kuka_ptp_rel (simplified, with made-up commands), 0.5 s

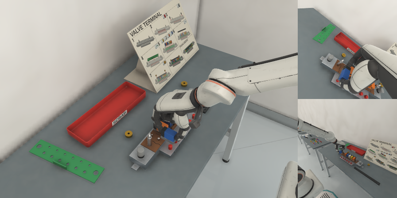R joints -7 -4 127 -24 24 20, 573 63 944, 1 1 -100, 100 -6 1, 27, tips 22 34 176, 21 100 178, 9 62 90, -14 59 80, -31 59 73. Torso joints 449. Base. Camera 310 626 1695, 37 -62 -69, -86 -51 -1

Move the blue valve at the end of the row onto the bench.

PTP_REL {A1 -5.11, A2 -5.57, A3 13.35, A4 -16.65, A5 -5.99, A6 23.94}
GRIP(12.2)
